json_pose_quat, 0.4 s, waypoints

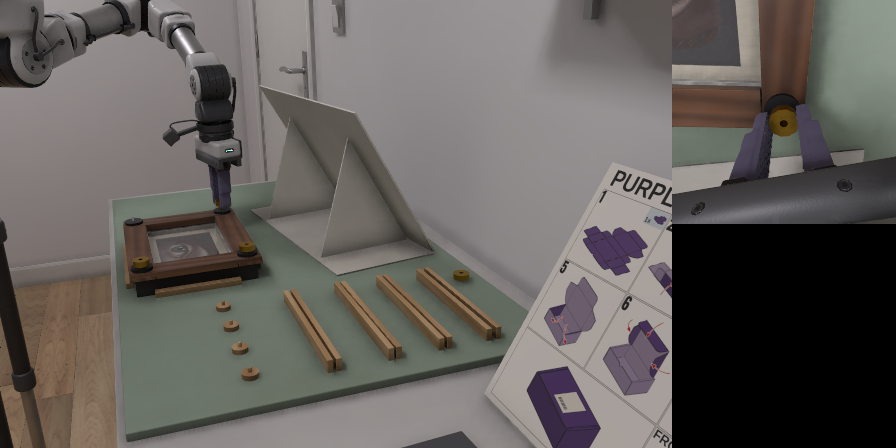R 576 -75 79, 0 1 -100, -26 96 1, 23. Base. Camera 409 -1378 456, 28 91 -32, 95 -30 -4
{"arm": {"position": [0.576, -0.075, 0.079], "rotation": [0.000, 0.134, -0.991, -0.004], "gripper": 0.023}, "base": [0.000, 0.000, 0.000]}

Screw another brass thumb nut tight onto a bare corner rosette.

{"arm": {"position": [0.576, -0.075, 0.074], "gripper": 0.000}}
